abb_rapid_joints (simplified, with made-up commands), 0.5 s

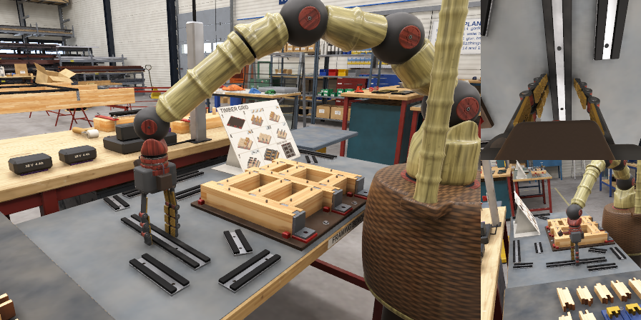R joints -60 45 25 59 0 51 -130, 402 639 22, 0 0 -100, -17 98 0, 56. Torso joints 204. Base. Camera -354 927 436, 78 -56 -27, -58 -81 0
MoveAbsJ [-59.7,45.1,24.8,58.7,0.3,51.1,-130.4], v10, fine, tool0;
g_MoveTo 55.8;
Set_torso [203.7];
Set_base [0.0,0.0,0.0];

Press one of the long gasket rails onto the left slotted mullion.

MoveAbsJ [-59.7,45.0,24.8,58.8,0.3,51.1,-130.4], v10, fine, tool0;
g_MoveTo 33.5;
Set_base [0.0,-0.1,0.0];
